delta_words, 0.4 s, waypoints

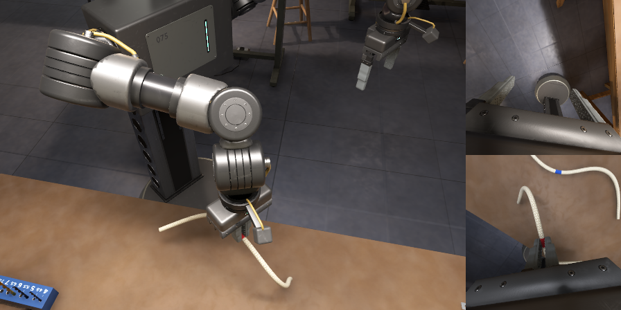R -7 625 341, 0 100 1, -79 0 -61, 8. L 335 555 736, 0 100 0, -74 0 -67, 110. Camera 1652, -3 76 65, 100 3 0

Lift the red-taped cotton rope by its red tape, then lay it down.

R down 100 away 1 tipaway 0 close 8 L away 1 tipaway 0
